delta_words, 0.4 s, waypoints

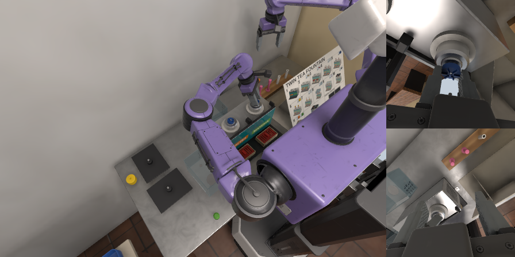R 257 621 818, 0 100 0, 99 0 13, 77. L 196 779 642, 37 91 -17, 41 0 91, 29. Base. Camera 1004, -11 83 54, 99 13 0

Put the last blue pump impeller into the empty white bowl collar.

R right 0 L down 8 tipaway 0 close 4
